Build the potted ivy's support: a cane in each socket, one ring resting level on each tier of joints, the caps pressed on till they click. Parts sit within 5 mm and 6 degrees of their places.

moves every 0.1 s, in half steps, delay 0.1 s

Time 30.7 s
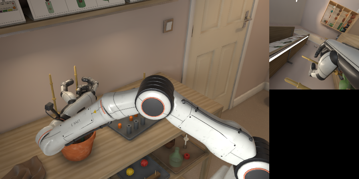C531 R439634496470474592595500531015t524541655i524593657m509562605r486558593l469556584e512600410

R529502466
R542508485500504502500
R561516512500506502500
R578524530500506500500
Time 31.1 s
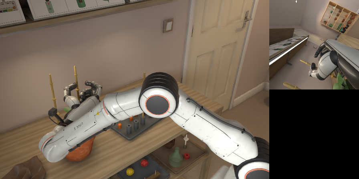C531 R445635490470474592595500531015t524541655i524593657m509562605r486557594l469556584e514596407

R590528537498508500500
R594528538499508502500
R594530538499508502500
R592530539498510500500
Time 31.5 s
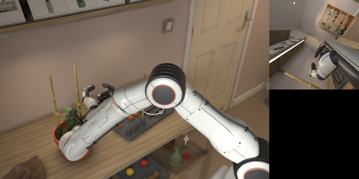C531 R463641497474475593596500527015t524541655i524593657m509562605r486557594l469556584e519590411

R592530539498510500500
R594530538499508502500
R594530538499508502500
R594530538498510500500
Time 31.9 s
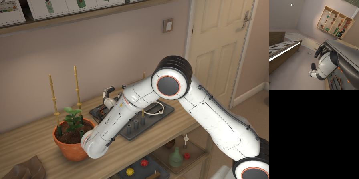C531 R482648505478475595597501522015t524541655i524593657m509562605r486557594l469556584e523587416

R594530538498510500500
R592528537498508500500
R582526539498508500500
R565522546
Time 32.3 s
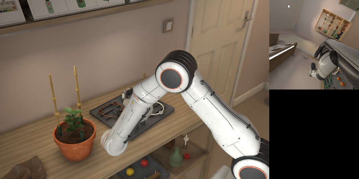C531 R503655513483476596598501517015t524541655i524593657m509562605r486557594l469556584e527586424

R540514544499504502500
R517504535
R503500522
R500500508498502500500
